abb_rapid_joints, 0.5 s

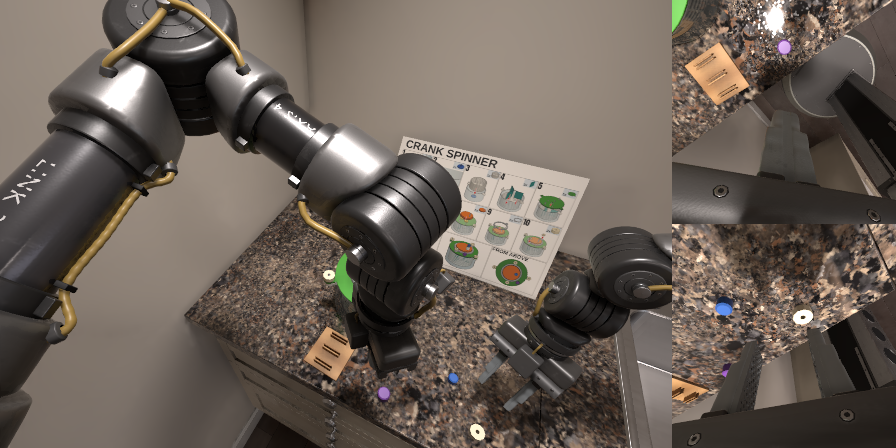R joints 96 46 -123 121 -51 10 30, 366 -238 94, -27 30 -91, -75 -66 0, 41. L joints 110 -7 -102 121 -68 10 -31, 340 -21 212, 0 0 -100, -93 -37 0, 0. Torso joints 883. Base. Camera 132 10 673, 72 9 -69, 13 -99 0
T_ROB_R: MoveAbsJ [95.7,45.6,-123.0,120.7,-50.9,10.0,29.6], vmax, fine, tool0;
T_ROB_R: g_MoveTo 40.5;
T_ROB_L: MoveAbsJ [109.9,-6.6,-102.0,120.6,-67.7,9.8,-31.1], vmax, fine, tool0;
T_ROB_L: g_MoveTo 0.0;
Set_torso [882.8];
Set_base [0.0,0.0,0.0];

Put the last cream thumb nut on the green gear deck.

T_ROB_R: MoveAbsJ [93.0,33.3,-126.1,118.5,-55.4,16.3,4.9], vmax, fine, tool0;
T_ROB_L: MoveAbsJ [109.6,-6.8,-102.2,120.5,-67.7,9.5,-31.0], vmax, fine, tool0;
T_ROB_L: g_MoveTo 0.3;
Set_torso [885.7];
